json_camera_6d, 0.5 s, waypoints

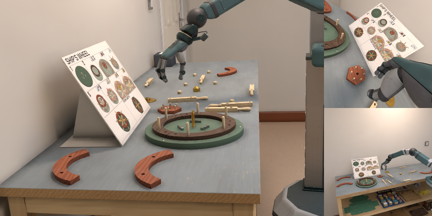R 40 -113 1627, 7 97 25, -95 14 -28, 45, tips 15 17 124, 24 77 125, 7 76 125. Base. Camera 417, -7 -97 -25
{"arm": {"position": [0.040, -0.113, 1.627], "rotation": [0.304, 0.219, -0.927, -0.950, 0.144, -0.277], "gripper": 0.045, "thumb": [0.015, 0.017, 0.124], "index": [0.024, 0.077, 0.125], "middle": [0.007, 0.076, 0.125]}, "base": [0.000, 0.000, 0.000]}

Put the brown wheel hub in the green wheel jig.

{"arm": {"position": [0.041, -0.112, 1.624], "rotation": [0.304, 0.222, -0.926, -0.950, 0.145, -0.277], "gripper": 0.045, "thumb": [0.015, 0.017, 0.124], "index": [0.024, 0.077, 0.125], "middle": [0.007, 0.076, 0.125]}, "base": [0.001, 0.000, 0.128]}
